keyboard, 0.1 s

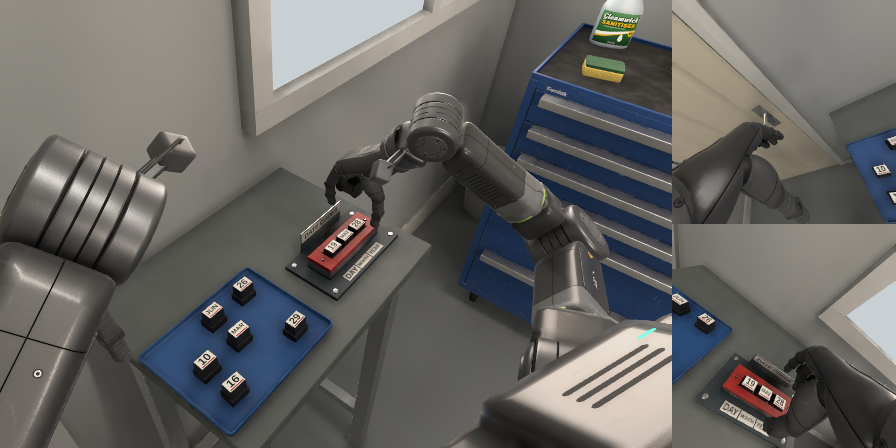R 61 548 623, 0 100 0, -81 0 59, 49, tips 15 3 124, 15 90 125, 6 43 74, -10 40 66, -21 39 59. L -223 393 265, 0 100 0, 92 0 -38, 96, tips 15 12 123, 21 -106 124, 4 -106 125, -13 -107 122, -28 -104 102. Camera 662, 4 68 73, 100 -6 0

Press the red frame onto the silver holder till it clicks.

R> d8 r12 s5
